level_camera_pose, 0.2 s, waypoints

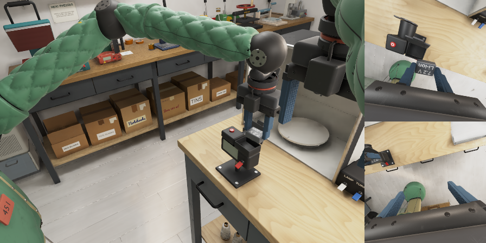R 182 210 269, 0 100 0, 51 0 -86, 110. L 174 380 519, 1 100 0, 62 -1 -78, 47. Camera 605, -4 55 84, 100 7 0
R545553317500600500551500414110 L543595380501600500562499422047

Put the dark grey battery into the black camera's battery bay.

R545552317500600500551500414110 L541596386500600500552500415041
